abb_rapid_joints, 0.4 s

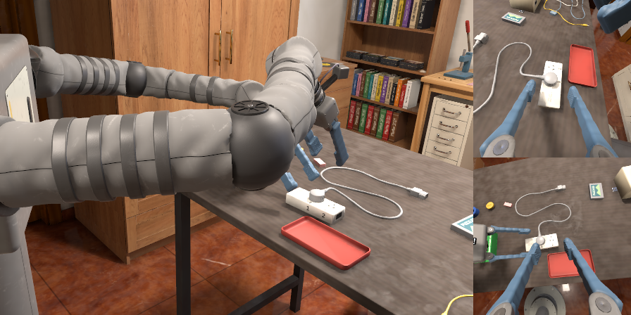R joints 95 16 -87 82 -131 79 -161, 685 52 189, 50 28 -82, 49 -87 0, 52. L joints 70 47 -75 84 -93 54 -49, 681 166 70, 38 -64 -67, -86 -51 0, 73. Camera 259 -767 558, 24 89 -40, 97 -25 4
T_ROB_R: MoveAbsJ [94.6,15.5,-87.4,81.8,-130.8,79.2,-161.2], vmax, fine, tool0;
T_ROB_R: g_MoveTo 52.0;
T_ROB_L: MoveAbsJ [69.9,47.3,-74.5,83.8,-92.6,54.5,-49.5], vmax, fine, tool0;
T_ROB_L: g_MoveTo 72.7;

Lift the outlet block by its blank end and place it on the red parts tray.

T_ROB_R: MoveAbsJ [94.5,15.6,-87.4,81.8,-130.9,79.0,-161.1], vmax, fine, tool0;
T_ROB_L: MoveAbsJ [68.7,46.0,-74.6,82.2,-92.6,53.2,-50.1], vmax, fine, tool0;
